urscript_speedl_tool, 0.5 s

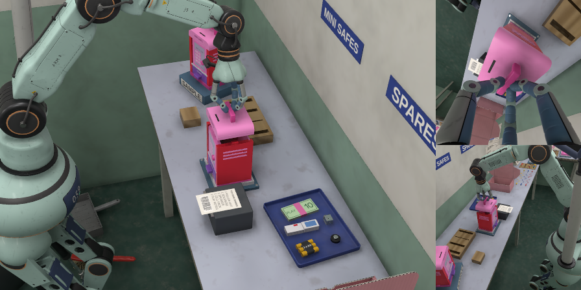R 41 993 1309, 6 97 -22, 96 0 27, 7, tips 0 -15 145, 5 9 142, -5 9 141. Base. Camera 2057, 0 65 76, 100 0 0

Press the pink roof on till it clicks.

speedl(in_tool([0.006, -0.002, 0.039, -0.01, -0.05, 0.04]), a=5)
rq_move(193)
set_thumb([0.000, 0.000, 0.000])
set_index([0.000, 0.000, 0.000])
set_middle([0.000, 0.000, 0.000])
set_base([0.000, 0.000, 0.000])
